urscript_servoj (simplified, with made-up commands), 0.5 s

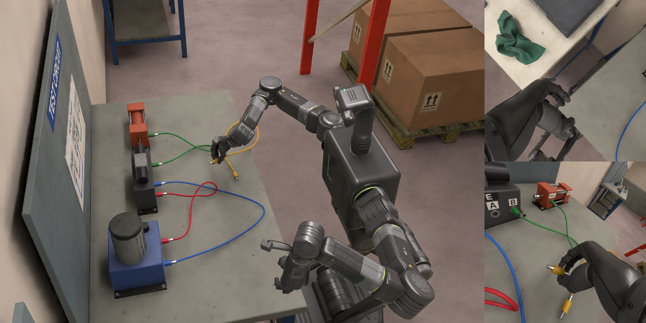R joints 96 63 -92 123 -125 106 -49, 452 -339 941, 20 6 -98, 31 -95 1, 11, tips 15 32 124, 24 59 125, 6 57 125, -10 43 56, -22 42 51. L joints 140 77 -105 105 -71 105 -66, 386 356 1112, 4 -69 -73, -19 -72 67, 32, tips 15 -23 124, 24 -70 126, 6 -70 125, -10 -41 66, -21 -39 59. Torso joints 250. Base. Camera 670 1119 2264, -16 -72 -67, -98 21 1
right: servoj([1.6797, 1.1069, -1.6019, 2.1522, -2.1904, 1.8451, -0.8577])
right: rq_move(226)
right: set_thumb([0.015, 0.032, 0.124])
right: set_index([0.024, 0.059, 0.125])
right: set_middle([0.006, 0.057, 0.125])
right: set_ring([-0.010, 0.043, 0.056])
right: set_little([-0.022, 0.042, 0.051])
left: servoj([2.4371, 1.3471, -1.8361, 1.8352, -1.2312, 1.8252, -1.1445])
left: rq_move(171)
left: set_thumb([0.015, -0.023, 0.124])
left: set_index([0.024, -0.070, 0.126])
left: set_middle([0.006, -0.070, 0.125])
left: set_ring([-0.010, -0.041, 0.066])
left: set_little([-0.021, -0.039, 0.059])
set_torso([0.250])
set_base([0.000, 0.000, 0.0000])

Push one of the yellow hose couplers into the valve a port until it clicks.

right: servoj([1.7488, 0.9264, -1.7122, 1.8543, -2.0784, 1.8933, -0.6544])
right: rq_move(255)
right: set_thumb([0.016, 0.047, 0.119])
right: set_index([0.022, 0.051, 0.123])
right: set_middle([0.005, 0.050, 0.121])
right: set_little([-0.021, 0.041, 0.051])
left: rq_move(170)
left: set_middle([0.007, -0.070, 0.125])
left: set_ring([-0.010, -0.041, 0.065])
left: set_little([-0.021, -0.039, 0.060])
set_base([0.000, 0.000, 0.0001])
